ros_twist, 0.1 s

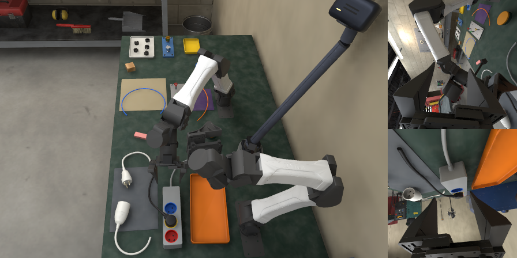R 334 145 85, 4 69 -72, -100 8 2, 75. L 211 115 308, 24 -94 -25, 7 27 -96, 75. Camera 345 660 1037, -10 -61 -79, -99 9 6

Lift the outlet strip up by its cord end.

right_twist: {linear: {x: -0.006, y: 0.007, z: -0.001}, angular: {x: 0.02, y: 0.00, z: 0.03}}
right_gripper: {position: 0.075}
left_twist: {linear: {x: -0.008, y: 0.000, z: 0.006}, angular: {x: -0.02, y: -0.01, z: -0.03}}
left_gripper: {position: 0.075}
